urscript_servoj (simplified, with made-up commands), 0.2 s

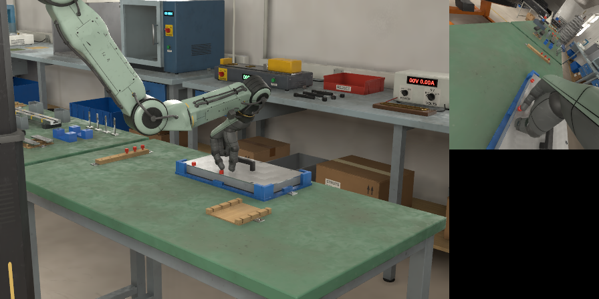R joints 6 27 77 31 -111 -99, 592 31 70, 2 -10 -99, -20 97 -11, 9, tips 20 35 149, 21 75 149, 8 53 89, -13 48 79. Torso joints 751. Base. Camera -479 -1552 624, 54 80 -26, 83 -56 0
servoj([0.1110, 0.4637, 1.3363, 0.5491, -1.9290, -1.7226])
rq_move(234)
set_thumb([0.020, 0.035, 0.149])
set_index([0.021, 0.075, 0.149])
set_middle([0.008, 0.053, 0.089])
set_ring([-0.013, 0.048, 0.079])
set_torso([0.751])
set_base([0.000, 0.000, 0.0000])

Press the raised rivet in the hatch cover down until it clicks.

servoj([0.1108, 0.4630, 1.2970, 0.5306, -1.8943, -1.7450])
rq_move(231)
set_index([0.020, 0.078, 0.151])
set_ring([-0.013, 0.049, 0.079])
set_torso([0.750])
set_base([0.000, 0.000, -0.0002])
